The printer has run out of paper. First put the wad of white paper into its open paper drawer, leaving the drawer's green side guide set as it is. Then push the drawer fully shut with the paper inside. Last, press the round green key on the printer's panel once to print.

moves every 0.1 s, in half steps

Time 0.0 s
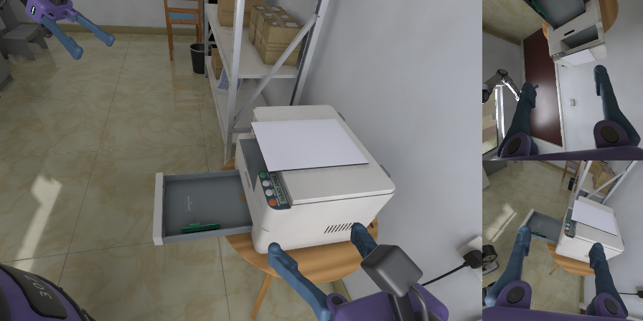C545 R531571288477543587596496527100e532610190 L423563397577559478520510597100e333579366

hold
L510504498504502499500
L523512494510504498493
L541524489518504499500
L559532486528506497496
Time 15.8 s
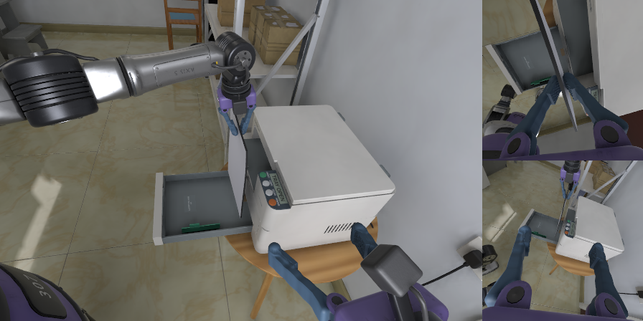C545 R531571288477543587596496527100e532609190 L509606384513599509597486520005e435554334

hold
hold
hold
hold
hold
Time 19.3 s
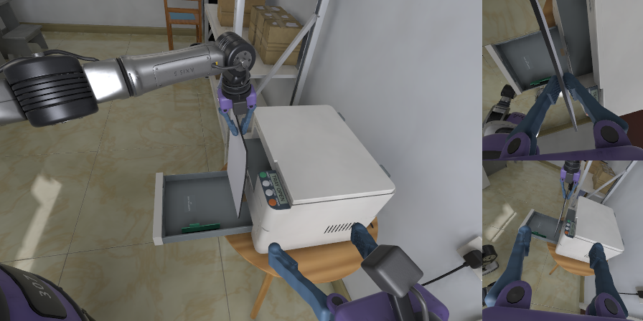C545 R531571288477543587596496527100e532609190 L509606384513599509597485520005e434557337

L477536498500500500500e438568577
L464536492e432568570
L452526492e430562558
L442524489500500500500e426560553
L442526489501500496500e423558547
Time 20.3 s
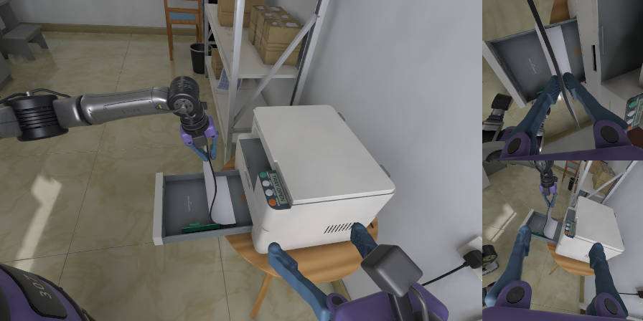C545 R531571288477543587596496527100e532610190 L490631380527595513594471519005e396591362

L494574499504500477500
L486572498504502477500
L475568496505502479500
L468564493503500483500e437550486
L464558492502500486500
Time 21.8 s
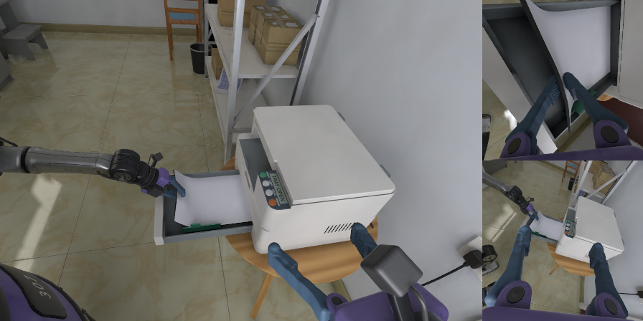C545 R531571288477543587596496527100e532610190 L467671376560578519577438516005e355615352

L496508499502500498500
hold
L500500500
L500500500500500500515
hold
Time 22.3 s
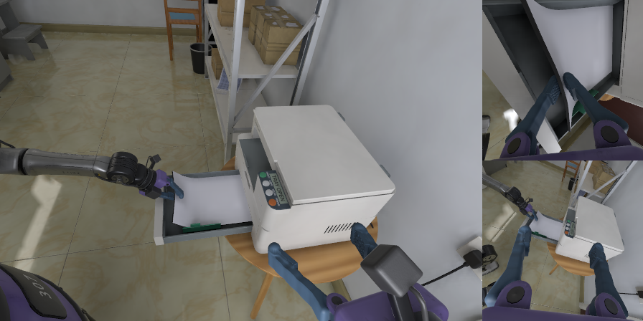C545 R531571288477543587596496527100e532609190 L466672375560578519576437515005e355616352

hold
hold
hold
L494492499
L485480496
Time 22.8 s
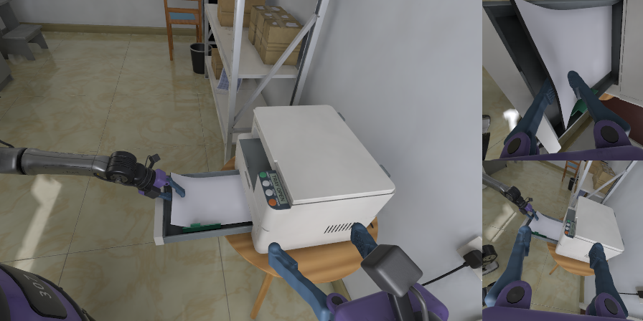C545 R531571288477543587596496527100e532609190 L465671375560577519576437515020e354616352

L477470494
L470464491
L460464490
L449468488
L449476488
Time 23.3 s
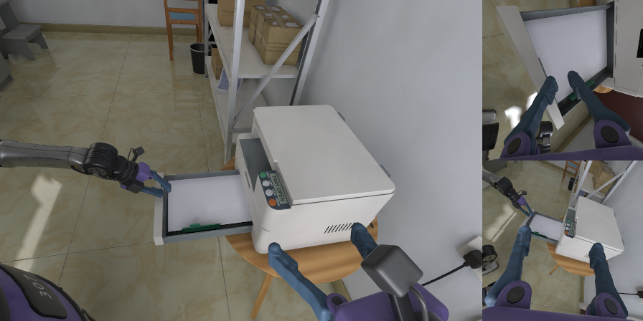C545 R531571288477543587596496527100e532610190 L454661372560577520576437515020e343611353

L458486491
L475494494
hold
L498500500
hold
L500500500500500500494
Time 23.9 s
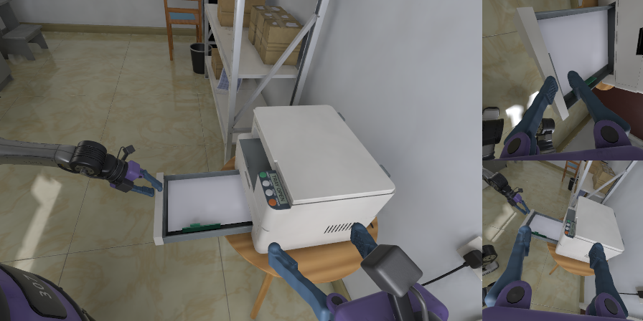C545 R531571288477543587596496527100e532610190 L449660371560577519576437515020e337609353

L493506495502498498500
L480514489505496495481
L465528481509492494500
L454542477513490492500
L464552479511492490500
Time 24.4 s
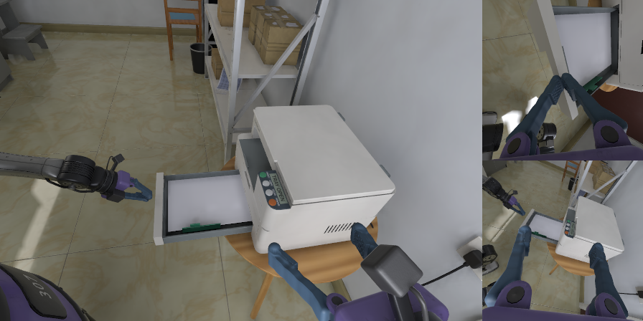C545 R531571288477543587596496527100e532609190 L442666368562573528572433515000e329612346

L484560488e487542443
L508550499502498498500e512550449
L525532504
L535514506
L540502508
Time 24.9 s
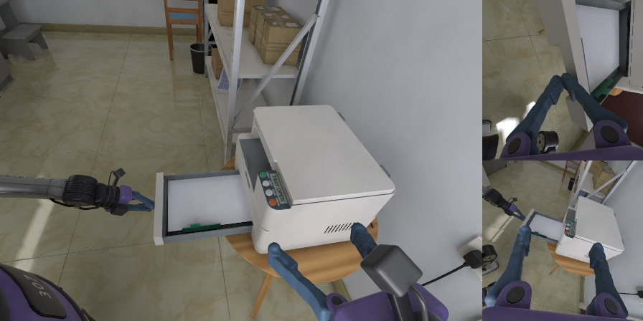C545 R531571288477543587596496527100e532609190 L445677367564571530570430515000e333621337

L548500508
L565500512
L578500516
L588498516
L592498517
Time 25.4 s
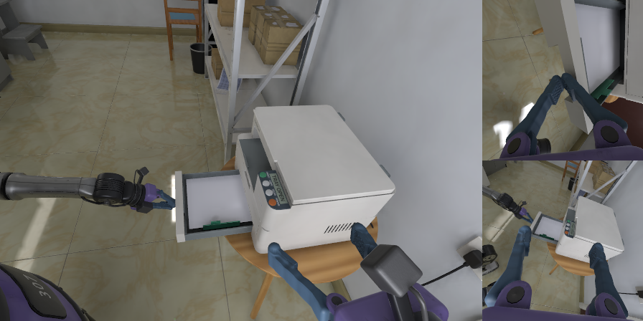C545 R531571288478543587596496527100e532609190 L463677371564571530570431515000e350625340

L594498517
L594498517
L594498517
L592498517
L592500517
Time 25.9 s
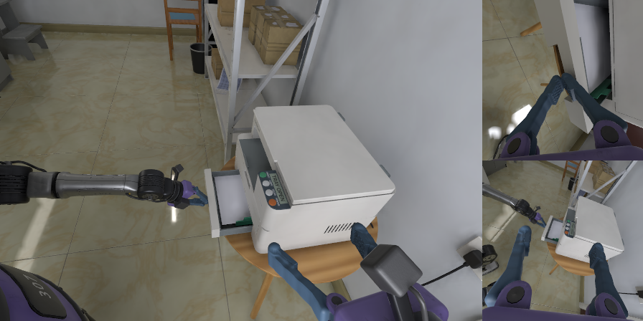C545 R531571288478543587596496527100e532609190 L489677376564571530570431515000e377625342

L590500518
L588498518
L575498514
L558498511
L542500509
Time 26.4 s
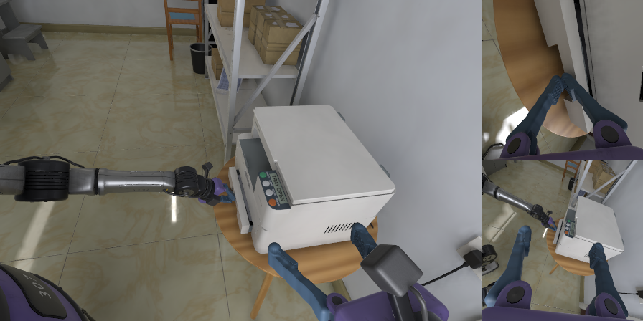C545 R531571288478543587596496527100e532609190 L511677380564571530570431515000e403616339

L534500507
L529500505
L527500504
L519500503
hold
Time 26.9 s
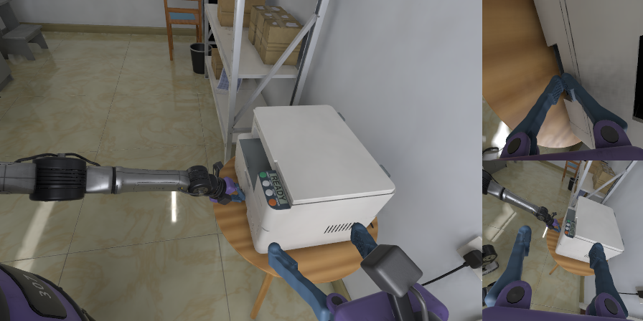C545 R531571288477543587596496527100e532609190 L518677382564571530570430515000e414609336

L503500504
hold
hold
L496494499
L481486495
